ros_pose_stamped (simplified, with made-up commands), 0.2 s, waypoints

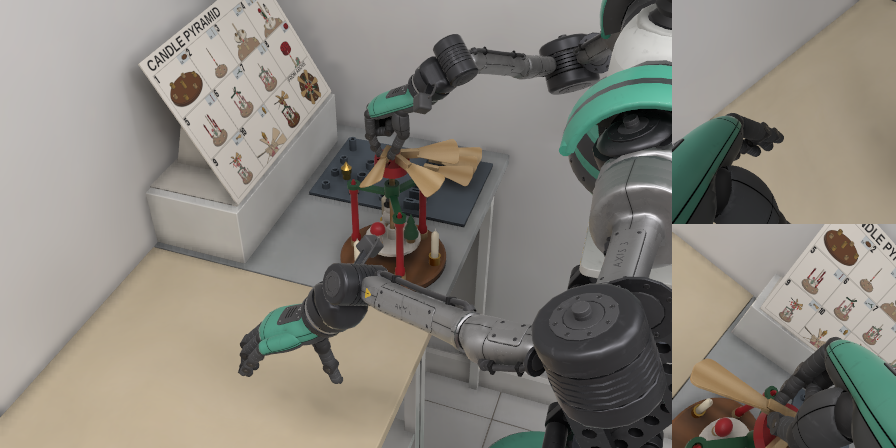R 425 -104 280, 6 -1 -100, 100 -5 6, 0, tips 15 37 124, 16 57 125, 7 45 63, -10 43 56, -22 42 51. L 406 358 227, -1 0 -100, -100 0 1, 96, tips 15 12 123, 21 -106 124, 4 -106 125, -13 -107 122, -28 -104 102. Base. Camera 45 1028 1075, 31 -72 -62, -93 -35 -6
right_pose: {position: {x: 0.4250, y: -0.1045, z: 0.2802}, orientation: {x: 0.724, y: 0.689, z: 0.018, w: 0.025}}
right_gripper: {position: 0.0000}
right_thumb: {thumb_x: 0.0150, thumb_y: 0.0369, thumb_z: 0.1239}
right_index: {index_x: 0.0160, index_y: 0.0566, index_z: 0.1249}
right_middle: {middle_x: 0.0066, middle_y: 0.0450, middle_z: 0.0631}
right_ring: {ring_x: -0.0100, ring_y: 0.0433, ring_z: 0.0557}
right_little: {little_x: -0.0219, little_y: 0.0415, little_z: 0.0505}
left_pose: {position: {x: 0.4058, y: 0.3583, z: 0.2267}, orientation: {x: 0.707, y: -0.707, z: -0.001, w: 0.004}}
left_gripper: {position: 0.0960}
left_thumb: {thumb_x: 0.0150, thumb_y: 0.0120, thumb_z: 0.1231}
left_index: {index_x: 0.0211, index_y: -0.1056, index_z: 0.1242}
left_middle: {middle_x: 0.0040, middle_y: -0.1062, middle_z: 0.1253}
left_ring: {ring_x: -0.0125, ring_y: -0.1069, ring_z: 0.1215}
left_little: {little_x: -0.0281, little_y: -0.1044, little_z: 0.1022}
base: {forward: 0.0000, left: 0.0000, turn_left: 0.000}

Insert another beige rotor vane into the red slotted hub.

right_pose: {position: {x: 0.4251, y: -0.1050, z: 0.2779}, orientation: {x: 0.730, y: 0.682, z: 0.030, w: 0.016}}
right_thumb: {thumb_x: 0.0163, thumb_y: 0.0488, thumb_z: 0.1192}
right_index: {index_x: 0.0181, index_y: 0.0442, index_z: 0.1202}
right_middle: {middle_x: 0.0066, middle_y: 0.0450, middle_z: 0.0629}
right_ring: {ring_x: -0.0101, ring_y: 0.0436, ring_z: 0.0556}
right_little: {little_x: -0.0215, little_y: 0.0416, little_z: 0.0505}
left_pose: {position: {x: 0.4057, y: 0.3584, z: 0.2267}, orientation: {x: 0.707, y: -0.707, z: -0.001, w: 0.004}}
